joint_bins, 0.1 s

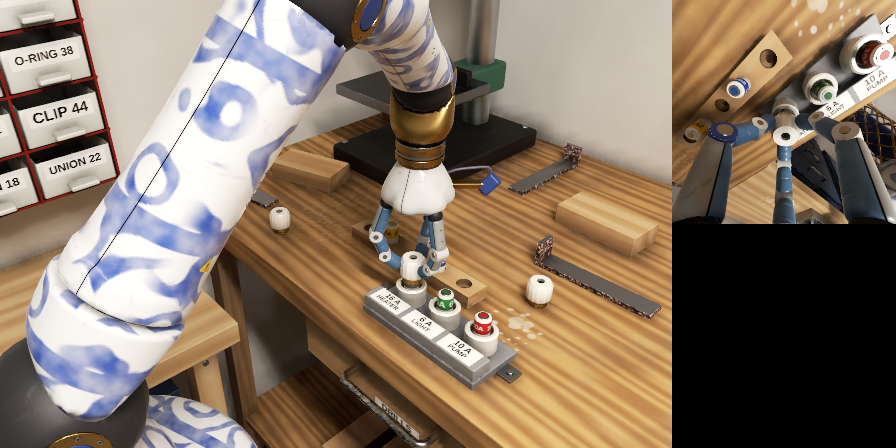R joints 33 35 35 97 -23 55 -168, 536 -64 959, -1 1 -100, -100 4 1, 28, tips 0 -19 147, 19 12 146, -20 12 146. Torso joints 551. Base. Camera -102 -328 1445, 73 44 -53, 50 -87 -4

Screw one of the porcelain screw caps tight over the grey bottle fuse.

127 129 127 128 128 127 131 23 128 128 128 128 128 128 128 128 128 128 128 128 128
